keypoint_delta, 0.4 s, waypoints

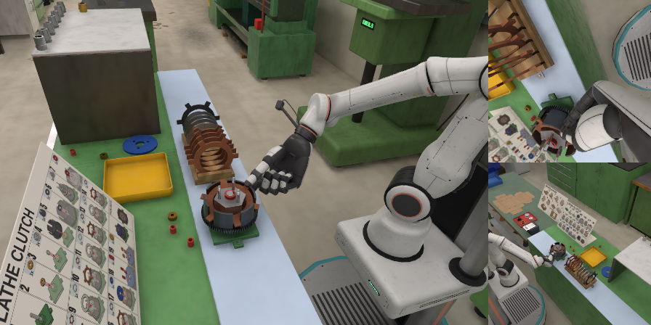R 40 577 696, -71 8 -70, 1 99 11, 0, tips 23 57 176, 24 76 178, 9 64 89, -14 61 79, -31 59 72. Base. Camera 1498, 2 59 81, 100 -4 0

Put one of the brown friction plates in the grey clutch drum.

R500513500500496499500504500t505532486i506467483m500500500r500500500l500500500 B500500500
